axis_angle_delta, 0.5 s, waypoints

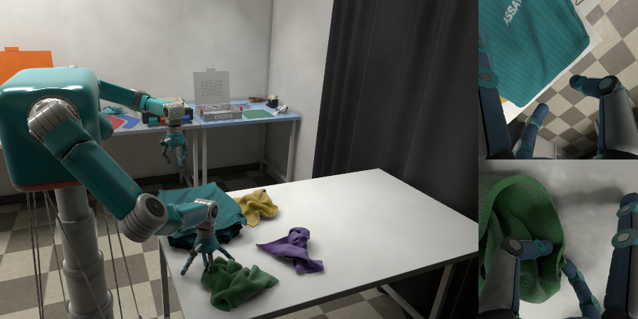R 414 -281 813, 1 -11 -99, -4 99 -11, 17, tips 0 -18 120, 85 0 117, 0 12 118, -90 0 113. L 396 166 1028, 0 -1 -100, -100 -3 0, 40, tips 0 27 123, 95 0 110, 0 -26 123, -94 0 111. Base. Camera 168 -1213 1615, 32 86 -39, 94 -34 3

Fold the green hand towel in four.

right position: 0.0 0.0 0.0; gripper: 3.4; thumb: 0.0 -0.6 0.4; index: 1.1 0.0 -0.9; middle: 0.0 1.1 0.5; ring: -0.6 0.0 -0.5
left position: 0.0 0.0 0.0; thumb: 0.0 0.0 0.0; index: 0.2 0.0 -0.2; middle: 0.0 0.0 0.0; ring: -0.4 0.0 -0.3
base: 0.0 0.0 0.0
